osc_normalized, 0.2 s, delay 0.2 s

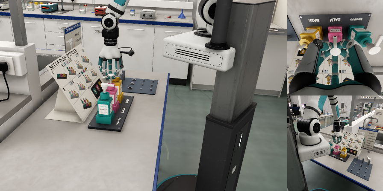R 416 264 188, 0 0 -100, 40 92 1, 24, tips 0 -19 145, 19 -6 145, 12 16 146, -12 16 145, -18 -6 145. Base. Camera -443 1093 633, 56 -71 -42, -77 -63 4

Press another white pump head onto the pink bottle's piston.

[-0.001, 0.002, -0.005, 0.000, 0.000, 0.000, 0.89, 0.000, -0.019, 0.019, 0.025, -0.007, 0.031, 0.013, 0.021, 0.031, -0.011, 0.023, 0.031, -0.022, -0.007, 0.031, 0.000, 0.000, 0.000]
